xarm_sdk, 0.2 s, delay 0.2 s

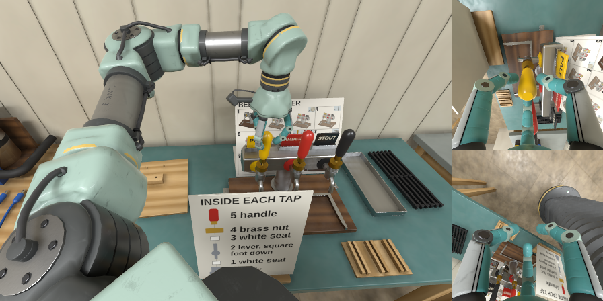R 396 -259 369, 0 0 -100, -79 62 0, 35, tips 0 -25 147, 22 13 147, -22 13 146. L 470 297 313, 0 0 -100, 29 96 0, 36, tips 0 26 146, 23 -13 147, -23 -13 147. Base. Head 45 42. Camera 85 59 672, 52 53 -67, 71 -71 0
right.set_servo_cartesian([396.1, -259.0, 369.4, -179.9, 0.2, -128.0])
right.set_gripper_position(212)
right.move_thumb(0.0, -25.4, 147.0)
right.move_index(22.3, 12.9, 146.9)
right.move_middle(-22.3, 13.1, 146.5)
left.set_servo_cartesian([469.8, 297.2, 312.6, -179.9, 0.1, 163.3])
left.set_gripper_position(217)
left.move_thumb(0.0, 26.1, 146.4)
left.move_index(22.8, -12.8, 146.8)
left.move_middle(-22.8, -12.9, 146.8)
base.move(0.0, 0.0, 0.0)
head.move(44.9, 41.9)

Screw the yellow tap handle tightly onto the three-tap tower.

right.set_servo_cartesian([396.1, -259.2, 369.5, -179.9, 0.2, -128.0])
right.move_thumb(0.0, -25.5, 147.0)
right.move_index(22.3, 13.1, 146.9)
right.move_middle(-22.7, 13.5, 146.7)
left.set_servo_cartesian([469.6, 296.9, 313.0, -179.9, 0.0, 221.3])
left.set_gripper_position(149)
left.move_thumb(0.0, 20.4, 146.4)
left.move_index(16.5, -9.6, 146.9)
left.move_middle(-16.6, -9.3, 146.9)
